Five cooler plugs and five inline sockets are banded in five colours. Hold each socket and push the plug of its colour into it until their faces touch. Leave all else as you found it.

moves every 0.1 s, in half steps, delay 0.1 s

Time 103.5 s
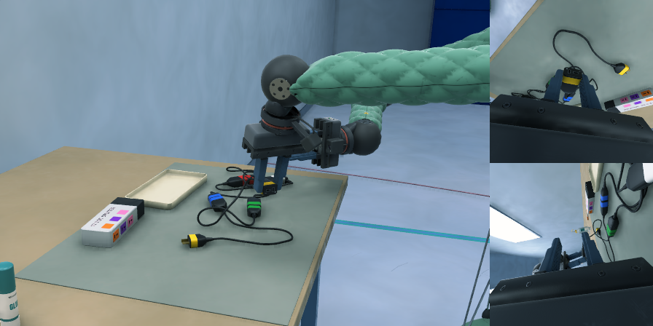C516 R524580557412500452500600500036e613569703 L510585504489597523409500459029e638517455

L505484606500516500500e452538525
L504484604500514500500e451534528
R500496500 L504482602501514502500
R486496492 L505486588500512500500
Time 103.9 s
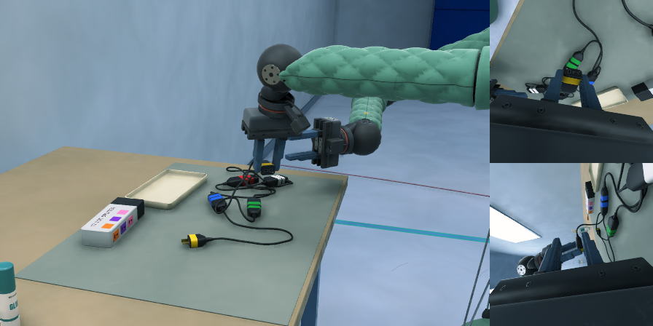C516 R524580557412500452500600500036e613569703 L510582523492597524405499469029e631522459

R472496483 L505488580502510499500
R469498480 L503490563
R473498481 L503490546500502500500
R486496491 L503492529
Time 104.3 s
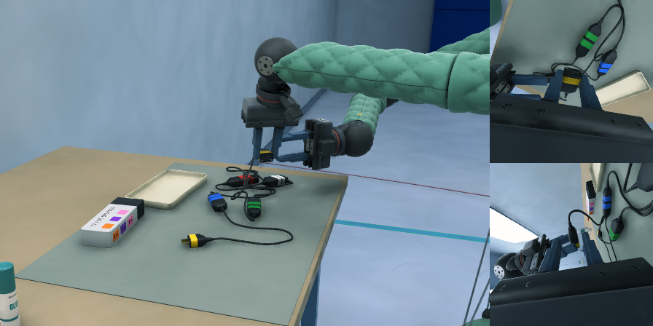C516 R518580554412500452500600500036e612569698 L510581540493597525403500476029e625527463

R497494499500502500500
hold
L504494500
hold
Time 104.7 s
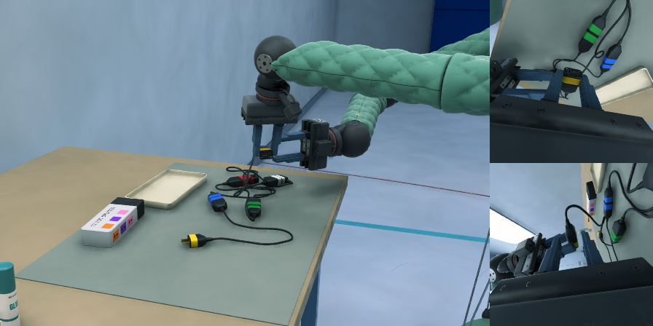C516 R516580553412500453500600500036e612569696 L510580544494597525403500476029e623528464

hold
hold
L504496499
R504496499
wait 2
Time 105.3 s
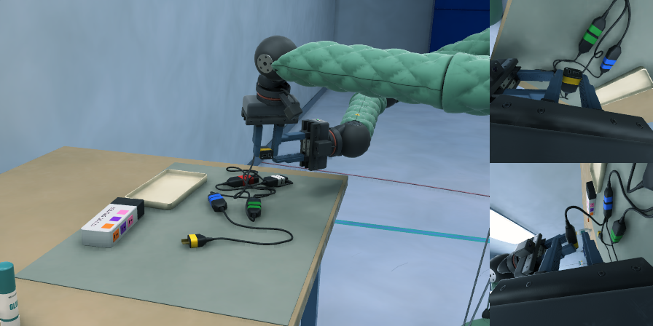C516 R516580552412500453500600500036e612569696 L511580543494597525403500476029e623528464

L503496501
R492496497500498500500
R473496485500496500500e494486462
R463494478
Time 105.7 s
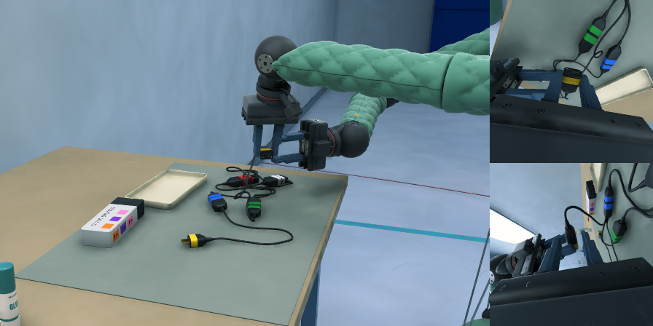C516 R515580551412500452500600500036e612569695 L511580543494597525403500476029e623528464

R467494481 L502496499
R480496487501500502464
R490496497
hold
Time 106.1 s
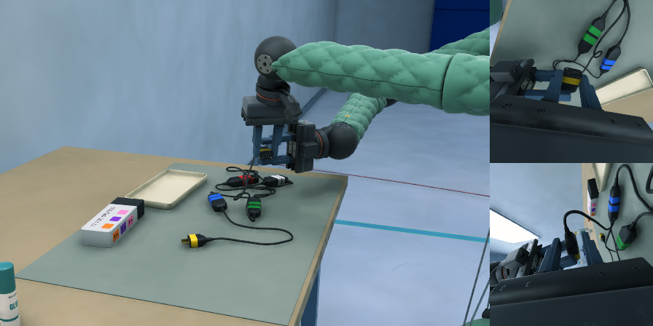C516 R508580547413500451499600501031e611566688 L510580543494597525403500476029e623528464

R503496501
hold
hold
hold
hold
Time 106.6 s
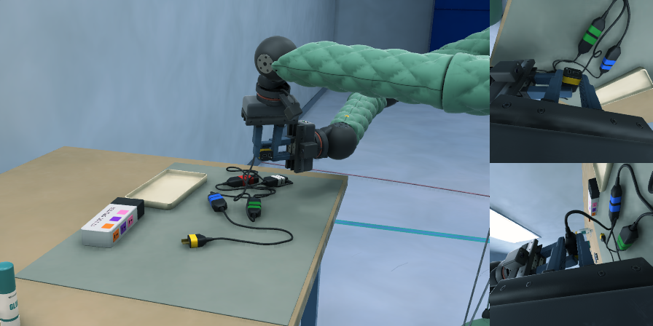C516 R508580547413499451499600500019e611566688 L510580543494597525403500476029e623528464

hold
L503494503500502500515
hold
hold
hold
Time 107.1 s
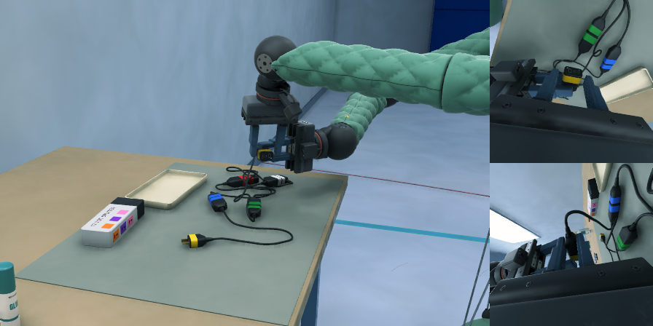C516 R507580547413500451499600500019e611566688 L511580543494597525403500477044e623528464

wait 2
L504472494
L502452484501500502497
L493456466497510503500
R503494501500496500500 L483474451491524506500
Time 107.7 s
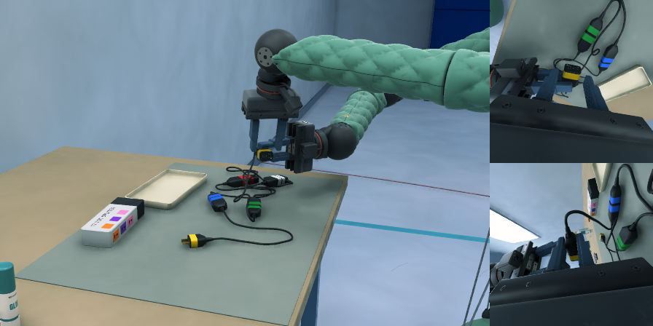C516 R507580547413500451499600500019e611566688 L511576541493597525403499477044e624527463

R496496501500484500500 L473494442488538507500
R488496503500472500500 L467508438484546508500
R487496501499466498500 L466516440482548509500
R492494501499462498500 L468518442483552511500
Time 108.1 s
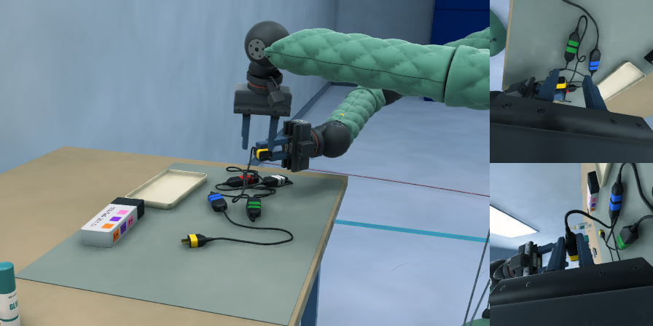C516 R506580547418500442499600500019e611565690 L505574529494598519400494502041e622527464

R494494500500460500500 L472518446483552511500
R496494500498462501500 L473516448481552512500
R494496502500466500500 L471516449481552512500
R493496505500472500500 L471516449483552511500
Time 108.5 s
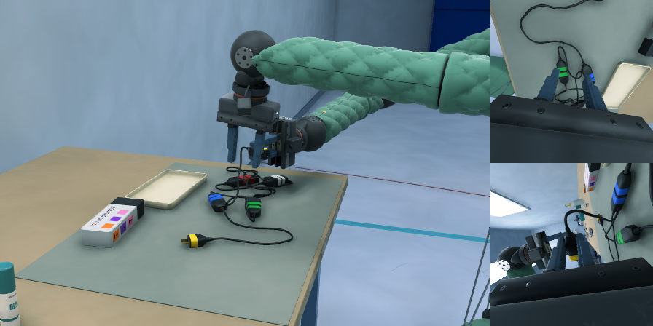C516 R504580546437500422501600500019e613570692 L498579517492599509409489541041e621528466

R498494505498484501500 L471516449483552511500
R503496503 L472518451481550512500
R503494503501500502500 L470520452481550512500
L467524449483552511500
